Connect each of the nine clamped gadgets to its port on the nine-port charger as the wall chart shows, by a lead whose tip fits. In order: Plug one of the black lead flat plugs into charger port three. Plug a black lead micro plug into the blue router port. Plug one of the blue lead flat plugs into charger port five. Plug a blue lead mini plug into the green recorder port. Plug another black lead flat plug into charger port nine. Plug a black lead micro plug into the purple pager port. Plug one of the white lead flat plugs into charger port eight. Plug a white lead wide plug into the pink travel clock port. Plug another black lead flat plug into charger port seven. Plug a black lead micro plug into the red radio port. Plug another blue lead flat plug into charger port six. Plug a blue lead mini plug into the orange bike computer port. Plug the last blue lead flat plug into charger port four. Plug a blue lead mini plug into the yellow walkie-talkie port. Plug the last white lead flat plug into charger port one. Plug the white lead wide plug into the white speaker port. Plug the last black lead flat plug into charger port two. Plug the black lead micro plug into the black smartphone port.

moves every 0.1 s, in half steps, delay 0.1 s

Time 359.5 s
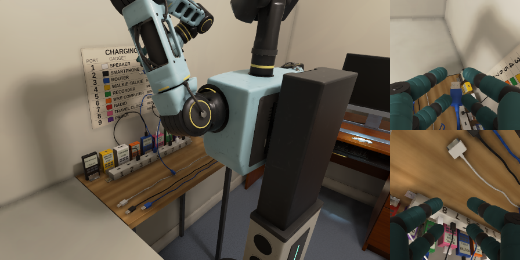C524 R517619495459591500500500400028t519478631i519522631m481522631r481478631e613555517 L464536442427563472451481585017t518517631i519483631m481489630r481516631e471491388

R456540392500474500500 L500440537e546486515
R455536395499474502500 L501448534e543490517
R455532404499476502500 L500452529e539494517
R458524421499480502500 L501458525e534496518
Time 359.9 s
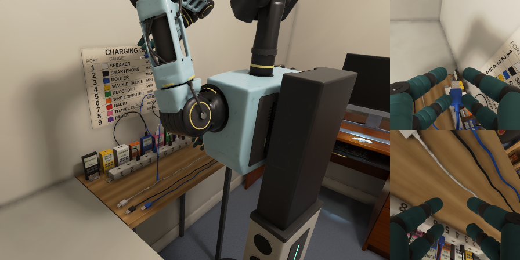C524 R509626477460591494515501401028t519478631i519522631m481522631r481478631e595558521 L464526449427563473452480585017t518517631i519483631m481489630r481516631e479489390

R465518442500484500500 L500466523e528498518
R478510467 L500478515e519498514
R490504485
hold
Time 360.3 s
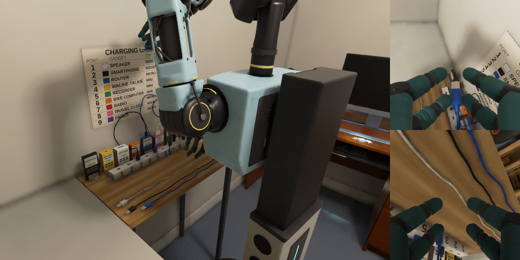C524 R503630468461592491524500403028t519478631i519522631m481522631r481478631e582562521 L464520453427562473452480585017t518517631i519483631m481489630r481516631e485488393

hold
hold
hold
hold
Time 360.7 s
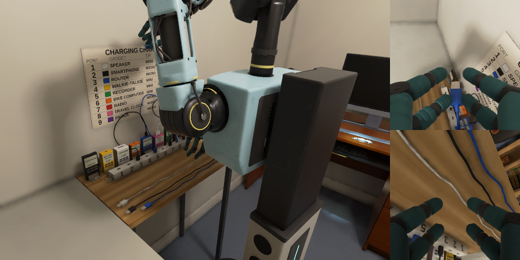C524 R503629468460591491524500403028t519478631i519522631m481522631r481478631e581562521 L464520453426562474452480585017t518517631i519483631m481489630r481516631e485488393

hold
hold
hold
hold
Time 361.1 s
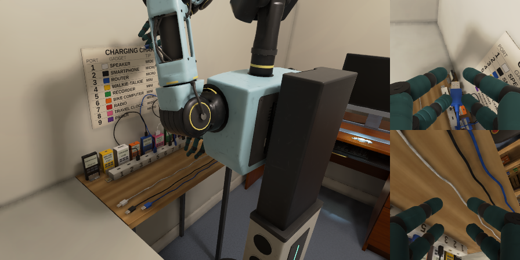C524 R503630468460591491524500403028t519478631i519522631m481522631r481478631e581562521 L464520453426562474452480585017t518517631i519483631m481489630r481516631e485488393

hold
hold
hold
hold
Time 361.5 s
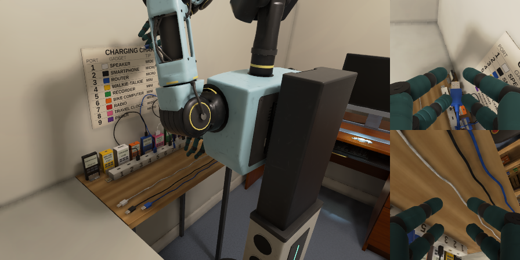C524 R503630468460591491524500403028t519478631i519522631m481522631r481478631e581562521 L464520453426562474452480585017t518517631i519483631m481489630r481516631e485488393

hold
hold
hold
hold
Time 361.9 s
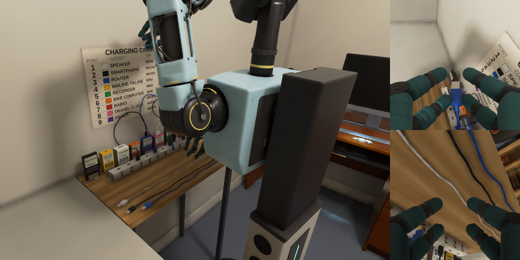C524 R503630468460591491524500403028t519478631i519522631m481522631r481478631e581562521 L464520453426562474452480585017t518517631i519483631m481489630r481516631e485488393

hold
hold
hold
hold
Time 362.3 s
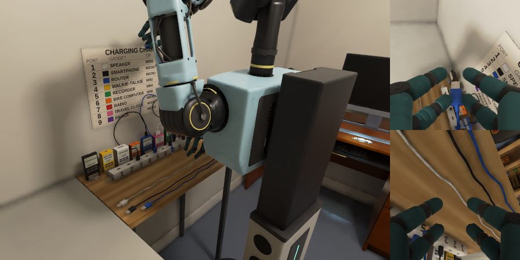C524 R503630468460591491524500403028t519478631i519522631m481522631r481478631e581562521 L464520453426562474452480585017t518517631i519483631m481489630r481516631e485488393

hold
hold
hold
hold
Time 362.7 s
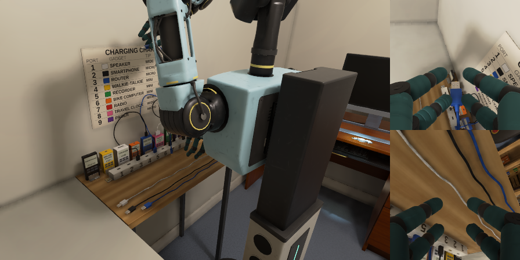C524 R503630468460591491524500403028t519478631i519522631m481522631r481478631e581562521 L464520453426562474452480585017t518517631i519483631m481489630r481516631e485488393

hold
hold
hold
hold
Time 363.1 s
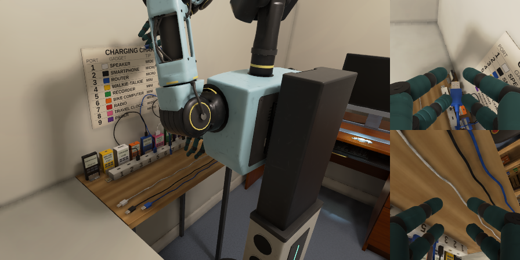C524 R503630468460591491524500403028t519478631i519522631m481522631r481478631e581562521 L464520453426562474452480585017t518517631i519483631m481489630r481516631e485488393

hold
hold
hold
hold
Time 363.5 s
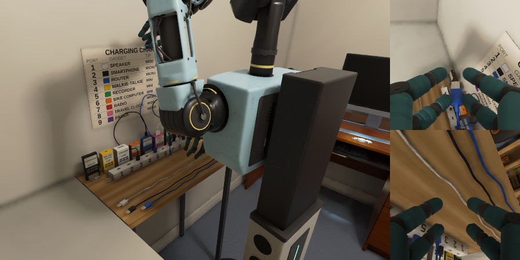C524 R503630468460591491524500403028t519478631i519522631m481522631r481478631e581562521 L464520453426562474452480585017t518517631i519483631m481489630r481516631e485488393

hold
hold
hold
hold
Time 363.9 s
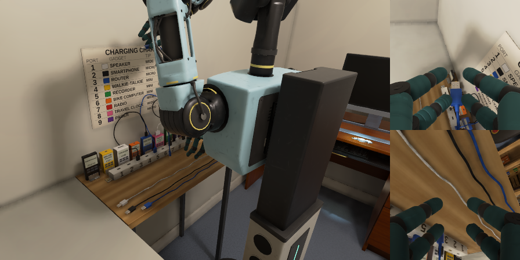C524 R503630468460591491524500403028t519478631i519522631m481522631r481478631e581562521 L464520453426562474452480585017t518517631i519483631m481489630r481516631e485488393

hold
hold
hold
hold
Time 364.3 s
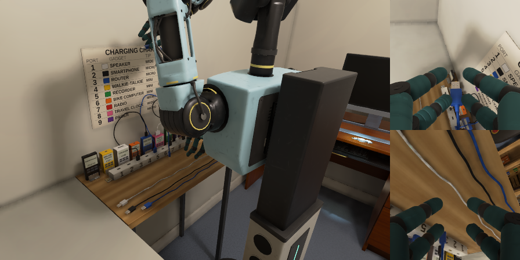C524 R503630468460591491524500403028t519478631i519522631m481522631r481478631e581562521 L464520453426562474452480585017t518517631i519483631m481489630r481516631e485488393

hold
hold
hold
hold
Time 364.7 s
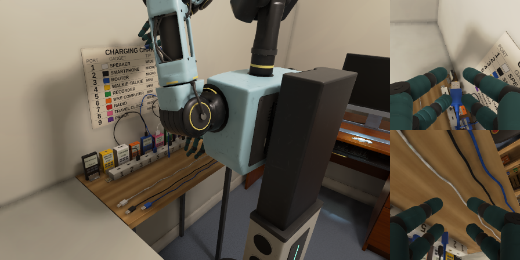C524 R503630468460591491524500403028t519478631i519522631m481522631r481478631e581562521 L464520453426562474452480585017t518517631i519483631m481489630r481516631e485488393

hold
hold
hold
hold
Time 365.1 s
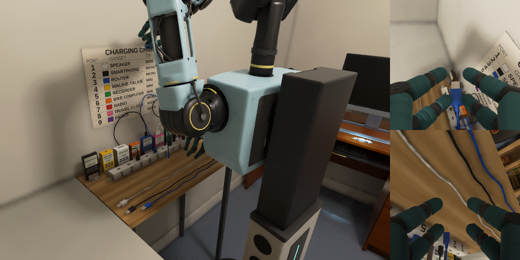C524 R503630468460591491524500403028t519478631i519522631m481522631r481478631e581562521 L464520453426562474452480585017t518517631i519483631m481489630r481516631e485488393

hold
hold
hold
hold
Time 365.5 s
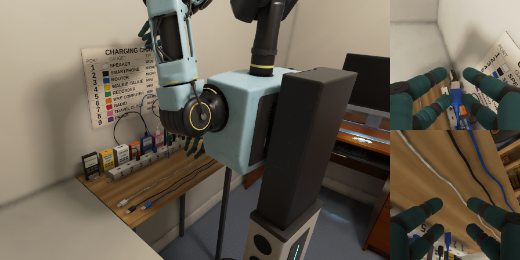C524 R503630468460591491524500403028t519478631i519522631m481522631r481478631e581562521 L464520453426562474452480585017t518517631i519483631m481489630r481516631e485488393

hold
hold
hold
hold
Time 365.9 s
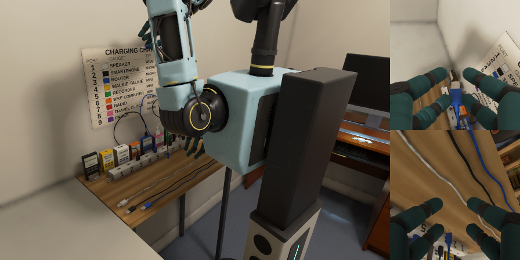C524 R503630468460591491524500403028t519478631i519522631m481522631r481478631e581562521 L464520453426562474452480585017t518517631i519483631m481489630r481516631e485488393

hold
hold
hold
hold
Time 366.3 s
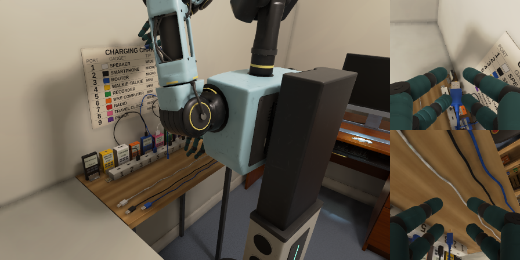C524 R503630468460591491524500403028t519478631i519522631m481522631r481478631e581562521 L464520453426562474452480585017t518517631i519483631m481489630r481516631e485488393

hold
hold
hold
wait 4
R468500497500492500500
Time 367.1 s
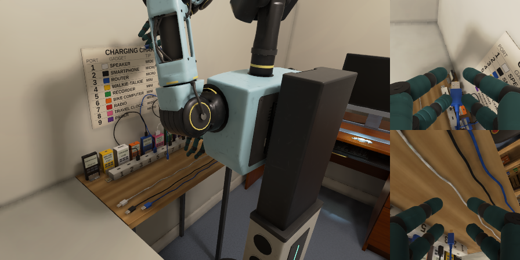C524 R503630468460591491524500403028t519478631i519522631m481522631r481478631e581562521 L464520453426562474452480585017t518517631i519483631m481489630r481516631e485488393

R433502495499484502500
R409504492499480502500
R407502490499482502500
R425502487
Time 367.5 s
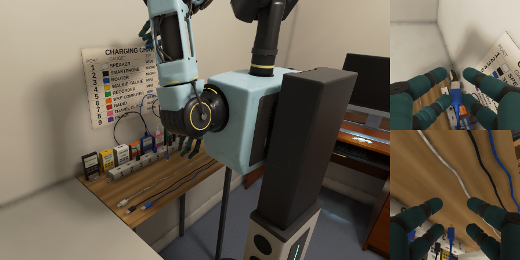C524 R494630467461591488531500405028t519478631i519522631m481522631r481478631e574562520 L464520453426562474452480585017t518517631i519483631m481489630r481516631e485488393

R446502486
R470500489499498502500e468496489
Re487494496
R497498497
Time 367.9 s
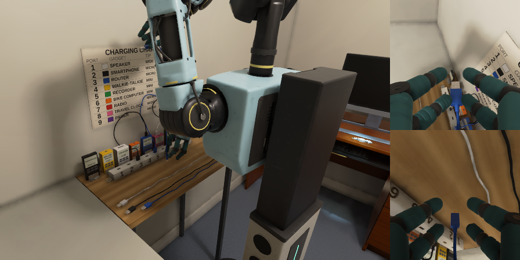C524 R483631465462591485535500406028t519478631i519522631m481522631r481478631e565563517 L464520453426562474452480585017t518517631i519483631m481489630r481516631e485488393

hold
hold
hold
hold
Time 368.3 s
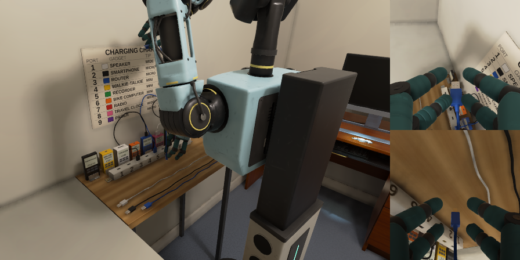C524 R483631465461591485536500407028t519478631i519522631m481522631r481478631e564562517 L464520453426562474452480585017t518517631i519483631m481489630r481516631e485488393

hold
hold
hold
R497502497502502499500
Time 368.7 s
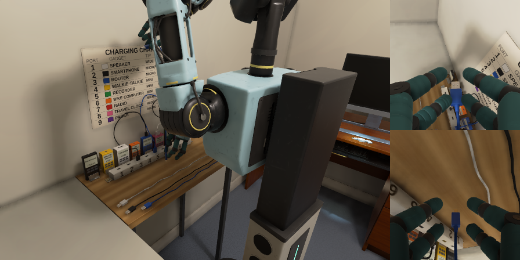C524 R483631465461591485536500407028t519478631i519522631m481522631r481478631e564562517 L464520453426562474452480585017t518517631i519483631m481489630r481516631e485488393

R492502493502504499500
hold
R497500495500504500500
hold
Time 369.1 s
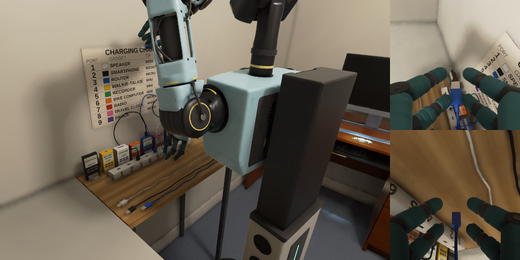C524 R481631465462591487534501406028t519478631i519522631m481522631r481478631e562562516 L464520453426562474452480585017t518517631i519483631m481489630r481516631e485488393

hold
hold
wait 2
R501500498
hold
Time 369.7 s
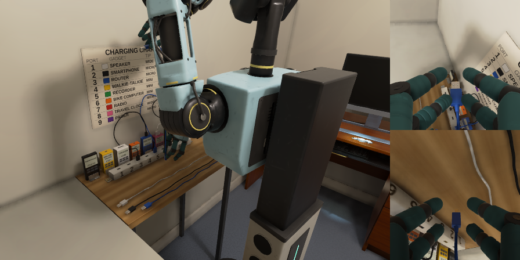C524 R482631465461591487533500406028t519478631i519522631m481522631r481478631e562562516 L464520453426562474452480585017t518517631i519483631m481489630r481516631e485488393

hold
R499500496
R498500493500502500500
hold
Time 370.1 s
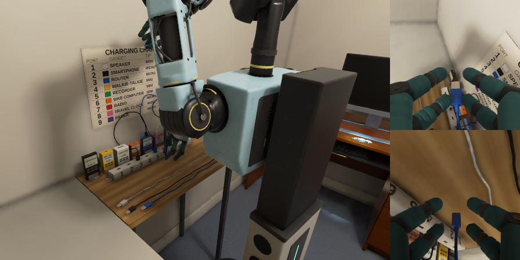C524 R481631464461591487533500406028t519478631i519522631m481522631r481478631e562562516 L464520453426562474452480585017t518517631i519483631m481489630r481516631e485488393

hold
hold
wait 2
Rm500489499r500511499
hold
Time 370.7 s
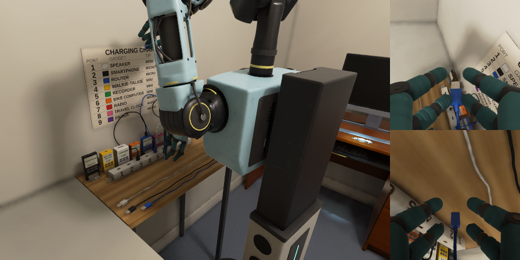C524 R481631464461591487532500405028t519478631i519522631m481522631r481478631e561563516 L464520453426562474452480585017t518517631i519483631m481489630r481516631e485488393

Rm500489499r500511499
Rm500489498r500511498
hold
hold
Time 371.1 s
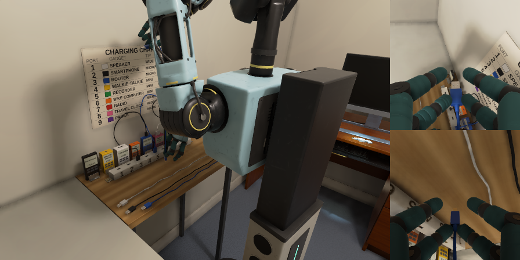C524 R481631464461591487532500405028t519478631i519522631m481509630r481491630e562563516 L464520453426562474452480585017t518517631i519483631m481489630r481516631e485488393

Rm500491498r500509497
Rm500488496r500513496
Rm500487495r500513495
Rm500485493r500515493
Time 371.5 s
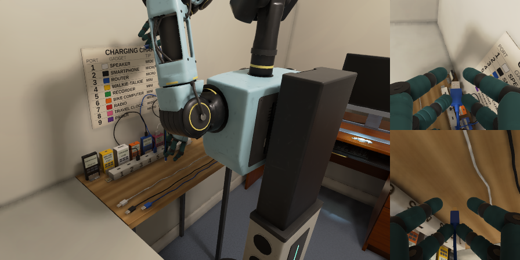C524 R481631464461591487532500405028t519478631i519522631m481508631r481492631e562563516 L464520453426562474452480585017t518517631i519483631m481489630r481516631e485488393

Rm500484492r500516492
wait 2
R496488491500510500500 L493508490511488497500
R494476486501520498500 L485518481521478493500
R489466480499528498500 L479524473529470492500
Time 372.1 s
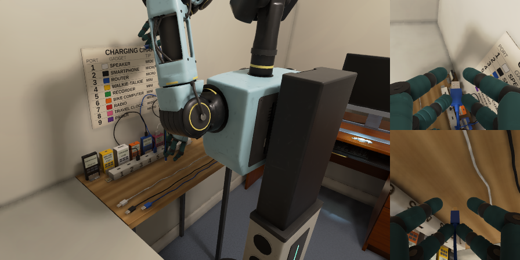C524 R481630463461591488530500404028t519478631i519522631m481508631r481492631e560562515 L464521452428564473449477583017t518517631i519483631m481489630r481516631e484488392

R488464478499530498500 L475526470531468492500
R488464478499530498500 L477526471531468492500
R489464480501530498500 L477526472531468492500e455508475
R489464482501530498500 L479526473531468492500e445514476
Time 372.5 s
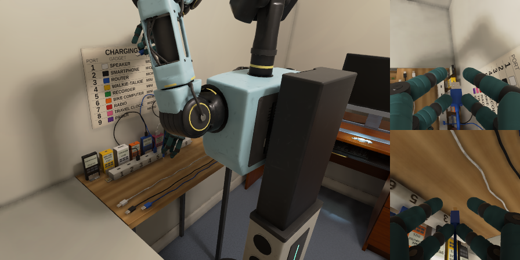C524 R479625461461592493514499401028t519478631i519522631m481508631r481492631e557561514 L460525448435571473435467569017t518517631i519483631m481489630r481516631e480488388

R486464483501530498500 L478528475531466492500e441518475
R484464485499528498500 L479528473529466492500e450518471
R481466486499528498500 L479528473529468492500e451520469
R481468488499530498500 L481528474529468492500e450524465
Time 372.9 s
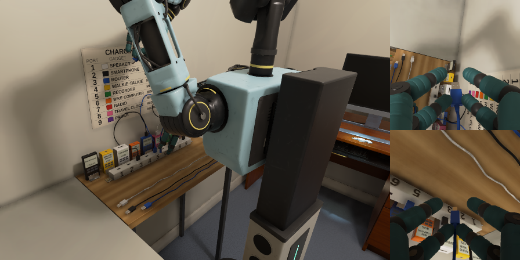C524 R476619458462592501496499400028t519478631i519522631m481508631r481492631e551558511 L456531444444579475422459548017t518517631i519483631m481489630r481516631e471491383

R475470493501530498500 L480528475531468492500e452524463
R473476500501530498500 L480528475531468492500e452528463
R469482506501530498500 L480528475531468492500e450532463
R469486512501530498500 L482528476531468492500e448538462
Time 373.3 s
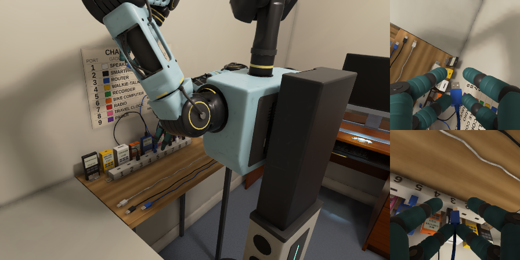C524 R472614457464593507478499402028t519478631i519522631m481508631r481492631e546556507 L452536440452586480413457524017t518517631i519483631m481489630r481516631e462495376

R469488514501530498500 L481528478531468492500e450542463
R470492516500528500500 L481528478529468492500e457542461
R470494516498528499500 L481528478529468492500e460544459
R470494518498530499500 L483528479529468492500e460548459
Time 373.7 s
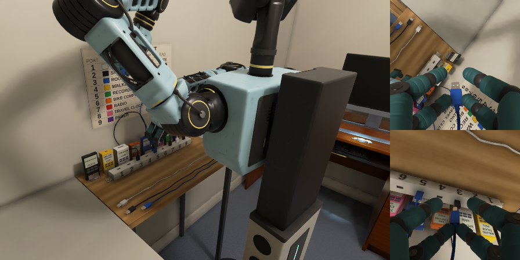C524 R466612460467594513461499408028t519478631i519522631m481508631r481492631e541555503 L448541436459591489409459498017t518517631i519483631m481489630r481516631e454502369

R470494518501530498500 L483528479531466492500e457556461
R469494520501530498500 L483528479529466492500e459560461
R469496520501528498500 L481528478529466494500
R468496524500528500500 L483528480529468494500
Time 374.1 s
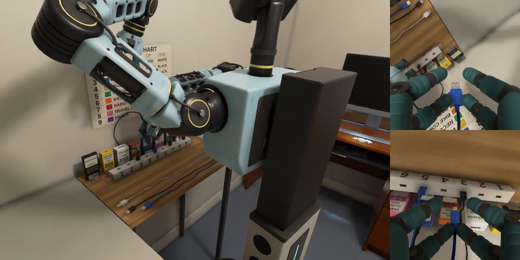C524 R460611463472594519443500418028t519478631i519522631m481508631r481492631e536555498 L444547432466594499410467470017t518517631i519483631m481489630r481516631e445514359

R465498527500524500500 L485528481531468494500
R457502533500516500500 L484526483531468492500e477566456
R453510541 L483526480531468492500
R455516541 L482528482529468492500
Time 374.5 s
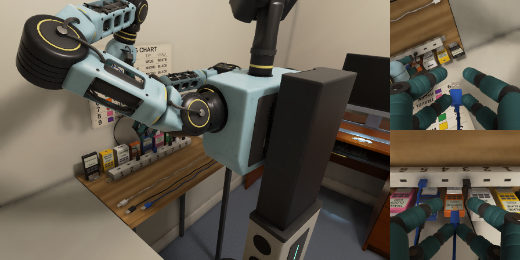C524 R454611468476595522433500425028t519478631i519522631m481508631r481492631e533556494 L441552429468594509416477450017t518517631i519483631m481489630r481516631e443521353

R463522535 L482528482529468492500
R474522526501500502500 L482528482529468494500
R482520518 L484524483529470494500
R491514510 L491516489520478495500
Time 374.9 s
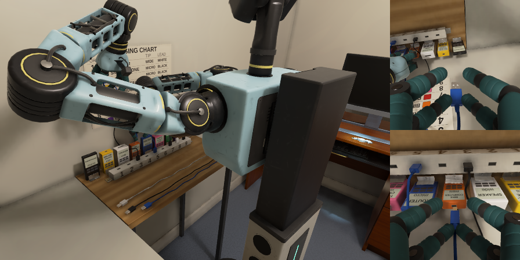C524 R446615474476595522432500426028t519478631i519522631m481508631r481492631e531558491 L437557427470593521427492432017t518517631i519483631m481489630r481516631e441533345

hold
L502502499
hold
hold
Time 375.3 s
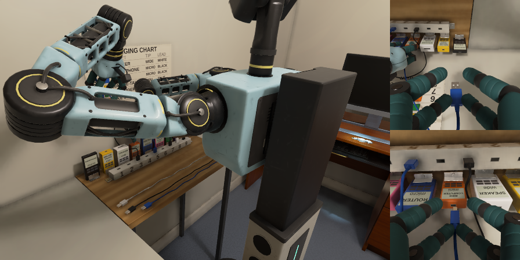C524 R445617475476594522433500426028t519478631i519522631m481508631r481492631e530559490 L436559425470592526434500425017t518517631i519483631m481489630r481516631e441538342

hold
hold
hold
R504498501 L504496501
